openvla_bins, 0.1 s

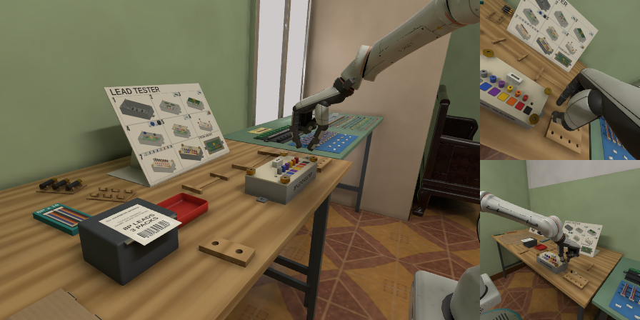R 211 -52 901, -8 94 32, -83 -24 50, 6, tips 21 47 176, 22 87 178, 9 62 105, -14 58 93, -30 55 85. Base. Camera 317, 2 -95 -31

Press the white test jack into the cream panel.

136 127 143 130 128 128 12 128 128 128 128 128 128 128 128 129 128 128 128 128 128 128 128 128 128
